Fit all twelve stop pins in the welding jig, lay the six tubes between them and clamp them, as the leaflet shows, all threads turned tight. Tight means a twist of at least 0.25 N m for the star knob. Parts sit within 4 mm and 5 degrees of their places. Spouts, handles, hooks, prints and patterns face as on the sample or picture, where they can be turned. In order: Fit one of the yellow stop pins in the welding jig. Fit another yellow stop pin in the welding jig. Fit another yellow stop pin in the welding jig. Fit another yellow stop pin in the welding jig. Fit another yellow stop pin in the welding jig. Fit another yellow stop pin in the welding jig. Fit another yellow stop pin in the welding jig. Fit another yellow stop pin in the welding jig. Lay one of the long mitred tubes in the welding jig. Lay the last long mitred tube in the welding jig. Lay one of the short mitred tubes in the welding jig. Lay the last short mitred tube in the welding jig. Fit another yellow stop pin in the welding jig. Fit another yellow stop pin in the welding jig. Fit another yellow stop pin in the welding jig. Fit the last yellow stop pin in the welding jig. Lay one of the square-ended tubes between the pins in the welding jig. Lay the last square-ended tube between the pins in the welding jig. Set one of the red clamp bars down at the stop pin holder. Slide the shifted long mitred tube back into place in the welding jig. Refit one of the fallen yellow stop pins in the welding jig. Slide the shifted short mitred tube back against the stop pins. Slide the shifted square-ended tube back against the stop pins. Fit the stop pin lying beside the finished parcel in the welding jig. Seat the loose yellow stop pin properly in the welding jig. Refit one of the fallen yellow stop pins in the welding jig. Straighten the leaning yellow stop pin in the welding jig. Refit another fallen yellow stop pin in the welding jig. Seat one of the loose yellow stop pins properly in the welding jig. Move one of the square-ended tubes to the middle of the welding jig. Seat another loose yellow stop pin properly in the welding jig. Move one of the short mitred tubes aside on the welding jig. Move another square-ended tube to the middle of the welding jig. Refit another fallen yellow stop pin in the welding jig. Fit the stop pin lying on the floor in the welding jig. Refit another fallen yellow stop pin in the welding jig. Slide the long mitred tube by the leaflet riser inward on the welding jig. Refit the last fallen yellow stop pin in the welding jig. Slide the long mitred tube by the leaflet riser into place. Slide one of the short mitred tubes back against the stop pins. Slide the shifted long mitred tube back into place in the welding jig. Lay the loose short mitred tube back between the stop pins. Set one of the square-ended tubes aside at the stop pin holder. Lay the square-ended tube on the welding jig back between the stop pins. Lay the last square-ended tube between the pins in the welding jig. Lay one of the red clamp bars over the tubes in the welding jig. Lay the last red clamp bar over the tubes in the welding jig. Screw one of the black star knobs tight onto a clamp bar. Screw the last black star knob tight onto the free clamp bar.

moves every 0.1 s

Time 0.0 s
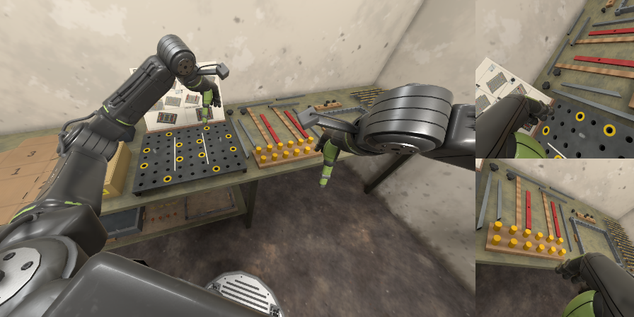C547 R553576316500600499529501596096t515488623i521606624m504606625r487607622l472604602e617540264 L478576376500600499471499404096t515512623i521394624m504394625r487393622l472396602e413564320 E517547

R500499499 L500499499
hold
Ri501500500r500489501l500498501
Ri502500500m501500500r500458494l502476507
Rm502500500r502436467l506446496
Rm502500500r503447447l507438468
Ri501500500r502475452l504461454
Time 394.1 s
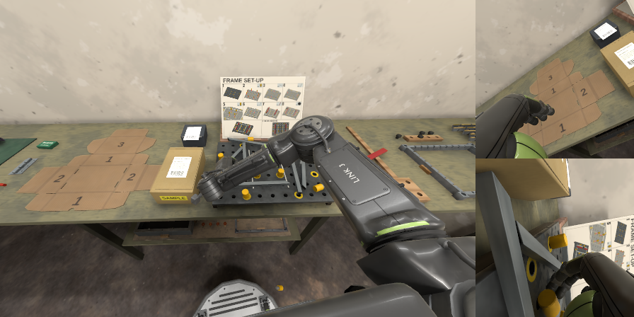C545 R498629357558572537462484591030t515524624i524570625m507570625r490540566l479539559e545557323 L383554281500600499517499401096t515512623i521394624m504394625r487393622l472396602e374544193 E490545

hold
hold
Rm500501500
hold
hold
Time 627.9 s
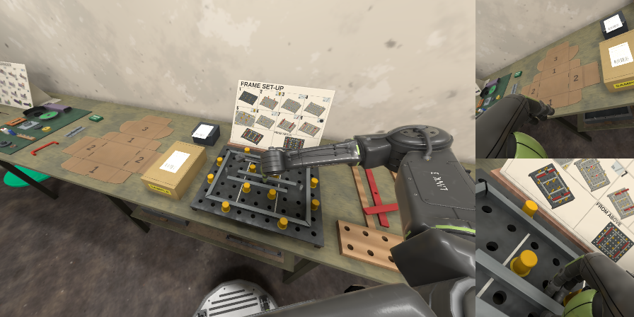C545 R529629352501600499529500596013t515532625i524560626m506561626r490540566l479539560e594556312 L382554281500600499517499401096t515512623i521394624m504394625r487393622l472396602e374543193 E490545

Rt500499500i499499500m500494500
Rt501507498i499497498m500498498r500500499l500500499
Rt501514495i498494497m500496497r500500497l501500497
R501499499t502520493i499492497m499494496
R501492499r500500497
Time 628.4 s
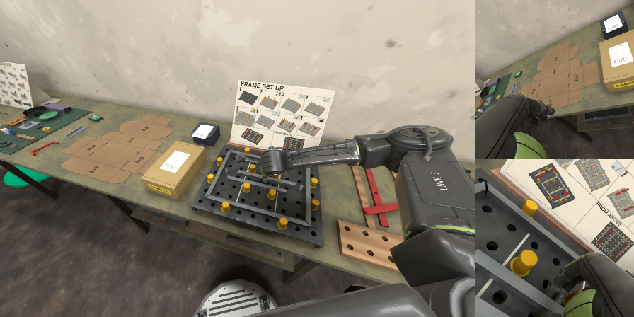C545 R530629351501600499529501596010t515534624i524559625m506559625r490540563l479539557e594556312 L382554281500600499517499401096t515512623i521394624m504394625r487393622l472396602e374543193 E490545

R501483499m499492496r500500497l501500497e502489500
R501475499i498491497
R502472498t502516495r500500497
R507474497500496501500r500500497l500500498
R514479497500491500500
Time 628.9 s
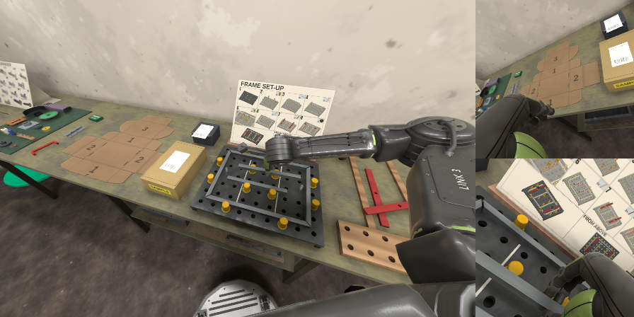C545 R531617351500600499525501597010t515534624i524559625m506559625r490540559l479539554e597550310 L382554281501600499517499401096t515512623i521394624m504394625r487393622l472396602e374543193 E490545

R523487497500487500500
R530494497500483500500t501517494r500501498l500501498
R533499497500481500500
R534499497500480500500e537500461
R533499497500480500500r499501499l500501499e532500461
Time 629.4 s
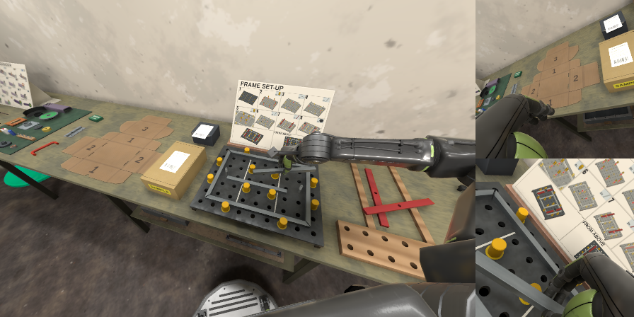C545 R547615350501600499492501600010t515534624i524559625m506559625r491540557l479540552e615550294 L382554281500600499517499401096t515512623i521394624m504394625r487393622l472396602e373544193 E490545

R533499497500480500500e529502460
R533499497500480500500
R533499497500480500500r500502499l500501499
R532499497500480500500
R532500498500480500500
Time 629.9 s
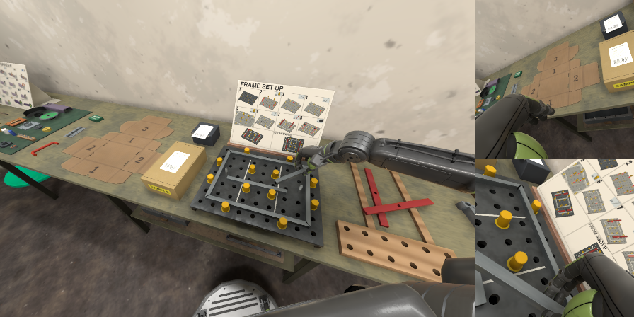C545 R564615348500600499457501590010t515534624i524559625m506559625r490543556l478542551e626552275 L382554281500600499517499401096t515512623i521394624m504394625r487393622l472396602e373543193 E490545

R533500498500480500500
R533499498500480500500
R532499497500480500500
R532499497500479499500
R532499497500479500500
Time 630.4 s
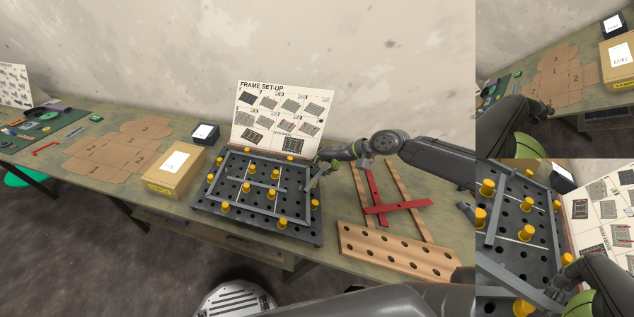C545 R581615347500600500428500569010t515534624i524559625m506559625r490543556l478542551e630554265 L382554281500600499517499401096t515512623i521394624m504394625r487393622l472396602e373543193 E490545

R531499498500480500500
R531499498500480500500
R531499498500479500500
R531501497500480500500
R529505497500481500500
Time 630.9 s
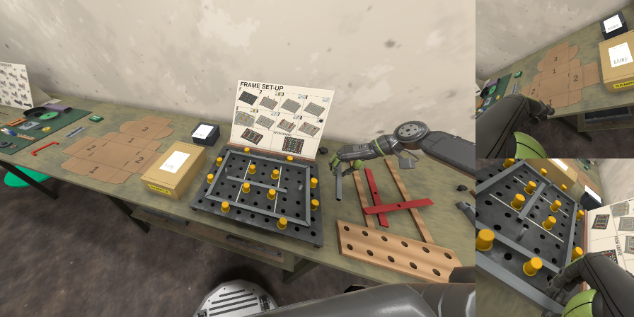C545 R598616346499600500408500539010t515534624i524559625m506559625r490543556l478542551e629554266 L382554281500600499517499401096t515512623i521394624m504394625r487393622l472396602e373543193 E490545

R521517498500486499500
R511529500500493499500
R504535500500497500500
R501535500
R500529499e497502509
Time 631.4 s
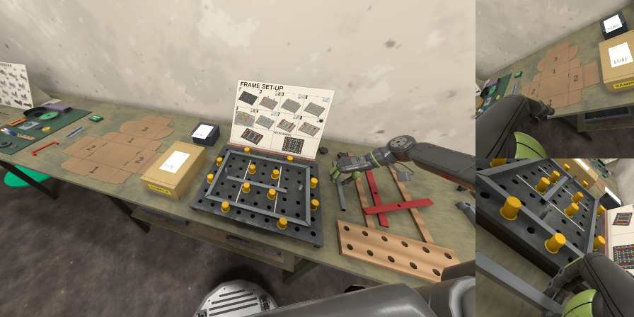C545 R603632345499600499404499529010t514534624i524559625m506559625r490543556l478542551e627556273 L382554281500600499517499401096t515512623i521394624m504394625r487393622l472396602e373543193 E490545

R499521499e498499507
R499510500
hold
hold
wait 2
R500499500
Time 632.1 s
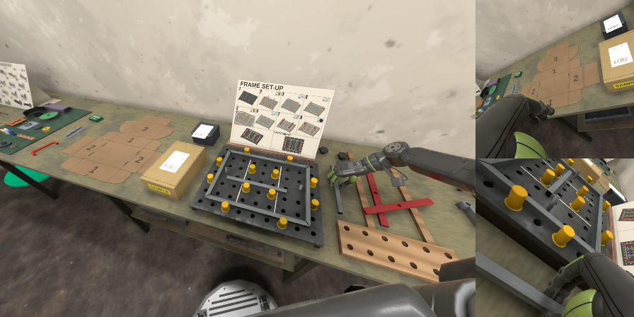C545 R603636345499600500404500529010t514534624i524559625m506559625r490543556l478542551e626555275 L382554281500600499517499401096t515512623i521394624m504394625r487393622l472396602e373543193 E490545

R500501500
R500504500500500501500
R500506500499500502500
R501506500
R500504500
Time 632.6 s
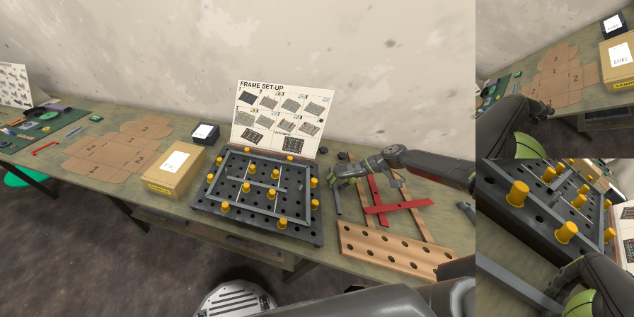C545 R603639345498600499404498529010t514534624i524559625m506559625r490543556l478542551e625556277 L382554281500600499517499401096t515512623i521394624m504394625r487393622l472396602e373543193 E490545

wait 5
R499500500
hold
hold
hold
Rt501509498i499496499m500496499
Rt500499500i500499500m500499500
Rt500498500i500502500m500502500
Rt500496500i500504500m500504500
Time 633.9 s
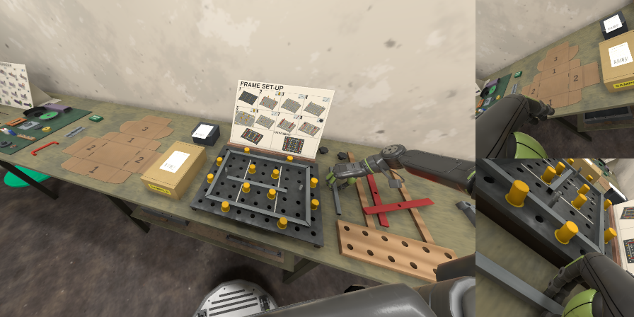C545 R602639346498600499404498529012t514532624i524559626m506559625r490543556l478542551e625556277 L382554281500600499517499401096t515512623i521394624m504394625r487393622l472396602e373544193 E490545

Rt500495500i500508500m500507500r500499502l500499501
Rt501494500i500507500m500506500r500497503l501498505
R500500499t501494500i500504500r500498506l500499504
Rt501495500r500499504l501498504
R500496500r500500503l500499504
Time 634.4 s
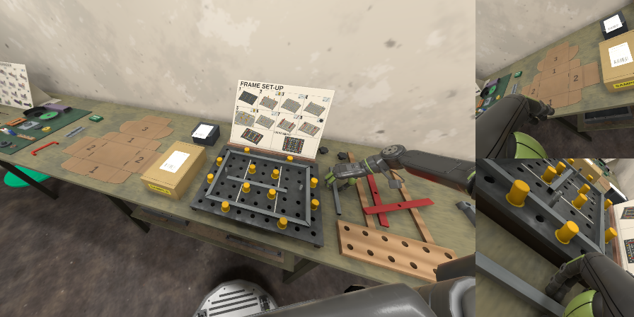C545 R602639345498600499404498529026t515526624i524567625m506567625r490540561l478540555e625556277 L382554281500600499517499401096t515512623i521394624m504394625r487393622l472396602e373543193 E490545

R500488500t500497500r500500502l501499504
R499476500t500501500r500500502l500501503
R498465499500501501500t500502500r500500502l501500502
R494458499500503501500t500503500r500500502
R487457499500507500500r500500502
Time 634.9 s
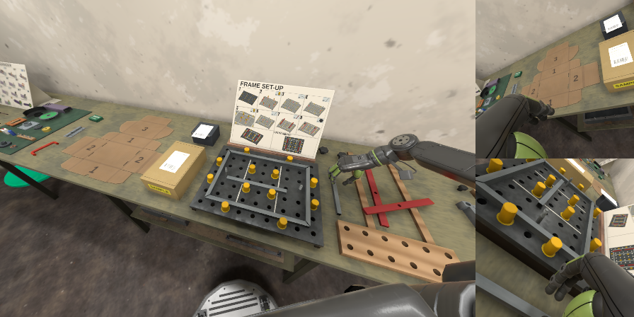C545 R601626345497600499405497531026t515526624i524567625m506567625r490540564l479539559e628554271 L382554281500600499517499401096t515512623i521394624m504394625r487393622l472396602e373543193 E490545

R478462499500511499500r500500502
R471471499500515500500
R467480499500518500500
R466488499500519500500
R465495499500519500500
